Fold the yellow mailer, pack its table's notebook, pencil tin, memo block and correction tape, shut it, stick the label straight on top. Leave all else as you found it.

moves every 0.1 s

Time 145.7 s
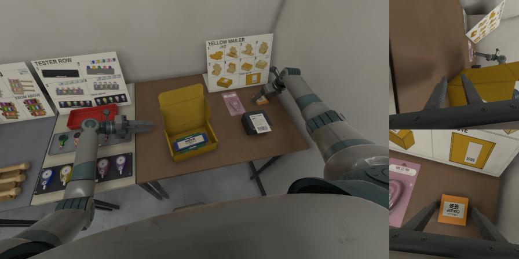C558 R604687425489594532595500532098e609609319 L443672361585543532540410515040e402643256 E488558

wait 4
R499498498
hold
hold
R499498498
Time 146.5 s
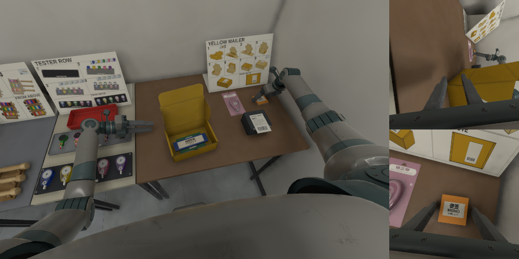C558 R604688425489594532595500532098e609609319 L443672361585543532540410515040e402643256 E488558

hold
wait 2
R499498499500501500496
hold
R499498499500501500496
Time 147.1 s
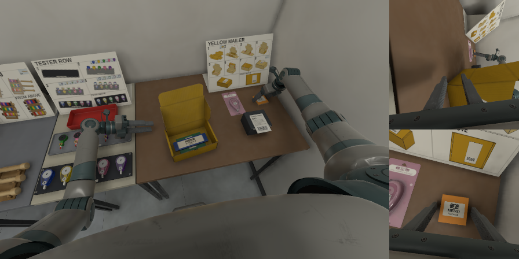C558 R604688425489594532595500531094e609609319 L443672361585543532540410515040e402643256 E488558

R499499499500500500496
R500499499500500500496
R500498499500500500496
R499498498501500500496
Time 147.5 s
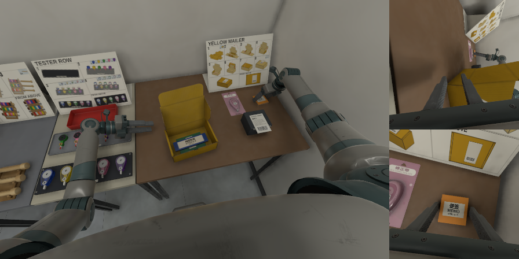C558 R604688425489594532595500531084e609609319 L443672361585543532540410515040e402643256 E488558

R499494498501500500496
R499475497500500500496
R497453495500499500496
R489440484500494500496
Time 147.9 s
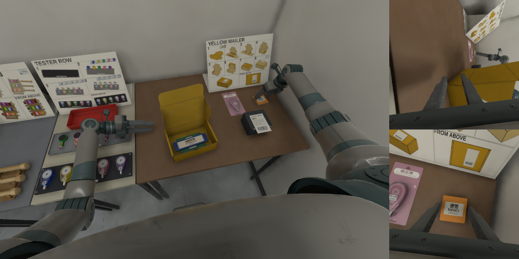C558 R604682425489594533595500531078e612608318 L443672361585543532540410515040e402643256 E488558

R479440471500488500496
R470448457500482500496
R463458448500478500496
R458471443499477500496
